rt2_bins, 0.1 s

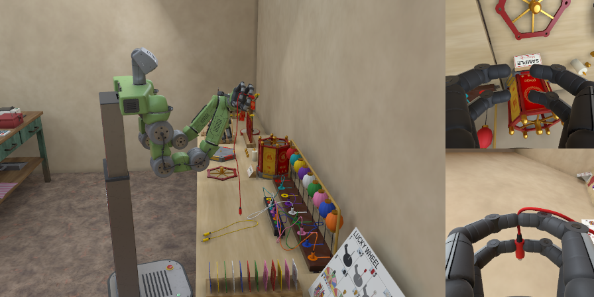R 417 -420 663, 0 -94 35, -38 -32 -87, 0, tips 18 -7 131, 18 5 130, -18 10 128, -18 -11 128. L 562 247 233, 29 3 -96, 33 94 13, 21, tips 19 18 131, 18 -18 131, -18 -19 131, -18 19 131. Base. Camera -169 -1919 1019, 29 89 -34, 95 -31 0

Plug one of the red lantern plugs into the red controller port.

0 128 128 128 128 128 128 255 128 128 128 128 128 128 128 128 128 128 128 128 128 128 128 128 128 128 213 128 128 128 128 128 128 128 128 128 128 128 128 128 128 128
